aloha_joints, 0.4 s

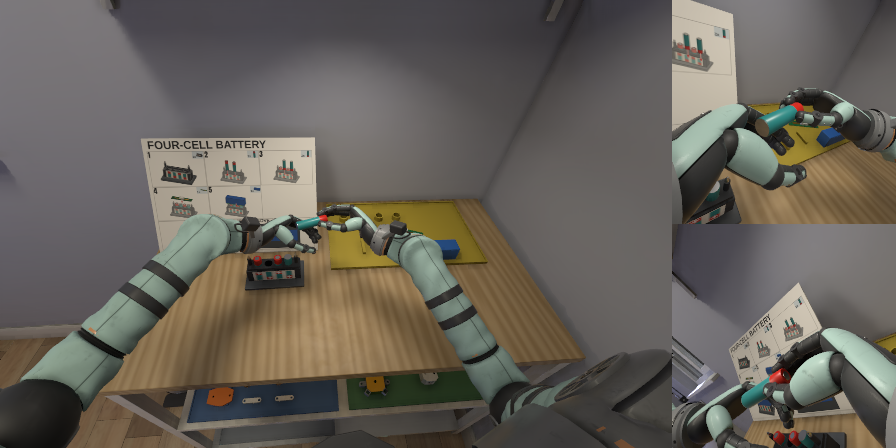R joints 6 22 5 109 91 -41 49, 502 -214 203, 34 94 0, 94 -34 0, 12, tips 15 27 104, 18 52 105, 3 51 106. L joints 59 10 -46 67 104 -54 41, 477 -180 172, -54 -70 -48, -82 57 8, 23, tips 12 -21 105, 18 -57 106, 3 -57 105. Torso joints 296. Base. Head -26 40. Camera 108 -39 608, 64 -33 -69, -44 -90 3
[1.036, 0.169, -0.797, 1.168, 1.810, -0.937, 0.714, 0.29, 0.012, -0.021, 0.105, 0.018, -0.057, 0.106, 0.003, -0.057, 0.105, 0.098, 0.380, 0.094, 1.908, 1.587, -0.715, 0.855, 0.14, 0.015, 0.027, 0.104, 0.018, 0.052, 0.105, 0.003, 0.051, 0.106, 0.296, 0.000, 0.000, 0.000, -0.453, 0.700]

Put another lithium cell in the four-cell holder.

[0.840, 0.166, -0.620, 1.130, 2.200, -0.676, 0.310, 0.29, 0.013, -0.021, 0.105, 0.018, -0.057, 0.105, 0.003, -0.056, 0.105, 0.097, 0.377, 0.095, 1.903, 1.589, -0.713, 0.847, 0.00, 0.013, 0.034, 0.102, 0.018, 0.048, 0.104, 0.003, 0.047, 0.104, 0.296, 0.000, 0.000, 0.000, -0.451, 0.700]
